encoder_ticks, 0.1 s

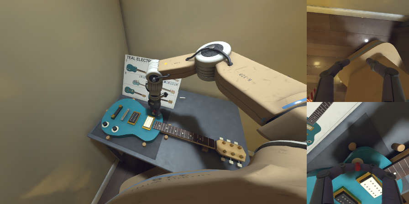R joints 93 10 -115 71 -66 9 -37, 448 -164 809, 0 0 -100, -99 -17 0, 7, tips 0 -13 129, 0 11 130. L joints 16 27 -120 51 0 -20 -97, 50 331 430, 0 0 -100, 84 -54 0, 40, tips 0 28 146, 0 -28 147. Torso joints 480. Base. Head -20 49. Camera 94 -26 1347, 62 -23 -75, -34 -94 0
3104,2159,739,2857,1293,2150,1630,7,0,-13,129,0,11,130,2227,2357,688,2626,2053,1816,945,40,0,28,146,0,-28,147,480,0,0,2048,1819,2601

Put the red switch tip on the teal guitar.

3100,2158,737,2854,1296,2149,1629,13,0,-17,129,0,15,130,2227,2358,688,2628,2054,1815,945,40,0,28,146,0,-28,146,480,0,0,2048,1819,2601
